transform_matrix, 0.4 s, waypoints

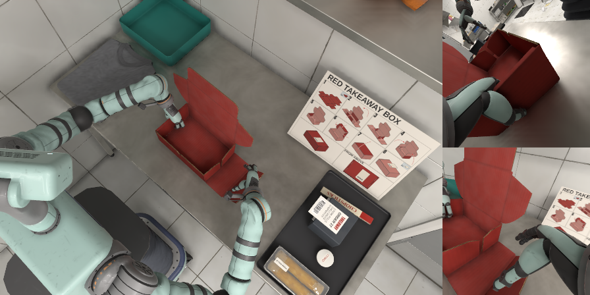R 504 -228 112, -2 50 -86, 98 18 9, 79, tips 12 -7 104, 18 85 105, 4 85 105. L 535 128 17, 0 9 -100, 0 100 9, 4, tips 13 -31 103, 18 -47 104, 3 -49 103. Base. Camera 188 -396 1185, 31 25 -92, 65 -76 1
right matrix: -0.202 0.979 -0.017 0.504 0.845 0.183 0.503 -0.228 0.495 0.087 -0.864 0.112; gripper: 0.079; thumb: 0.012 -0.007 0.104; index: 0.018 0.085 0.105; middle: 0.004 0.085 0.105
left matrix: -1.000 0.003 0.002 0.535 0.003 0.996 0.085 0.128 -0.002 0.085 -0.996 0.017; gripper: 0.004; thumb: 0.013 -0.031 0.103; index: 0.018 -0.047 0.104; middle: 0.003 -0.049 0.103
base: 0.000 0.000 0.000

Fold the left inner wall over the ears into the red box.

right matrix: -0.060 0.998 -0.027 0.501 0.816 0.064 0.575 -0.290 0.576 0.013 -0.818 0.084; thumb: 0.012 -0.007 0.105
left matrix: -1.000 0.004 0.000 0.534 0.004 0.996 0.088 0.128 0.001 0.088 -0.996 0.012; gripper: 0.001; thumb: 0.015 -0.050 0.095; index: 0.017 -0.036 0.100; middle: 0.003 -0.047 0.103
